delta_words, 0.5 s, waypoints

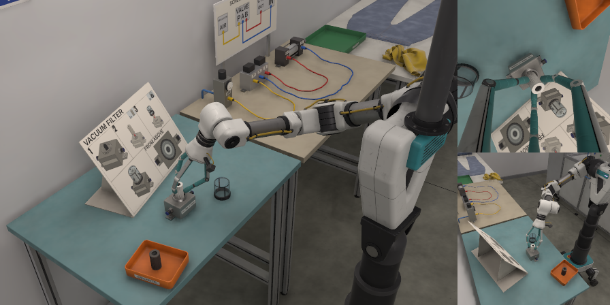R -181 988 1191, -44 90 2, -90 -44 4, 29, tips 0 -18 198, 19 12 200, -18 12 199. Camera 1079, -1 58 81, 100 3 0

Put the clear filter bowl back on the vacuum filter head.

R up 8 tipaway 0 open 20t500486501i510505500m490505500
